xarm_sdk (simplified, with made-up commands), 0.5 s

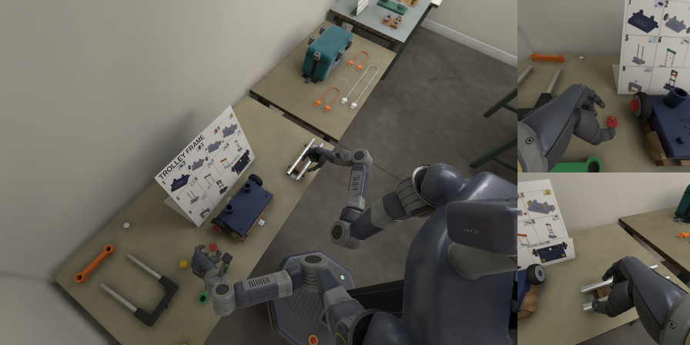R 421 -332 91, 37 53 -77, 82 -57 0, 28, tips 15 17 125, 15 76 125, 6 43 74, -10 40 66, -21 39 60. L 532 203 59, 17 -60 -78, -96 -29 2, 28, tips 15 -17 124, 15 -77 125, 6 -44 74, -10 -41 66, -21 -39 59. Base. Camera 348 323 1016, 21 -46 -87, -82 -56 10
right.set_servo_cartesian([421.5, -331.6, 91.4, -179.8, -40.0, 54.8])
right.set_gripper_position(246)
right.move_thumb(15.1, 16.9, 124.8)
right.move_index(14.8, 76.2, 125.0)
right.move_middle(6.3, 43.3, 74.2)
right.move_ring(-9.9, 39.9, 66.2)
right.move_little(-21.1, 38.8, 59.7)
left.set_servo_cartesian([532.2, 203.4, 58.8, 178.9, -38.6, -72.5])
left.set_gripper_position(250)
left.move_thumb(15.0, -17.1, 124.4)
left.move_index(15.0, -77.0, 125.3)
left.move_middle(6.4, -43.7, 74.1)
left.move_ring(-9.6, -40.5, 65.9)
left.move_little(-21.1, -39.3, 59.5)
base.move(0.0, 0.0, 0.0)

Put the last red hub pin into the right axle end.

right.set_servo_cartesian([421.6, -331.5, 91.4, -179.8, -40.0, 54.8])
right.move_thumb(15.1, 17.4, 124.3)
right.move_index(14.8, 76.3, 125.0)
right.move_middle(6.3, 43.3, 74.4)
right.move_ring(-9.9, 39.9, 66.0)
right.move_little(-20.8, 38.7, 59.8)
left.set_servo_cartesian([530.8, 206.9, 57.6, 179.6, -37.7, -69.5])
left.set_gripper_position(252)
left.move_thumb(15.0, -16.9, 124.4)
left.move_index(15.1, -77.1, 125.3)
left.move_middle(6.4, -43.6, 74.0)
left.move_ring(-9.6, -40.5, 66.1)
left.move_little(-20.8, -39.4, 59.5)
base.move(0.0, -0.1, 0.0)
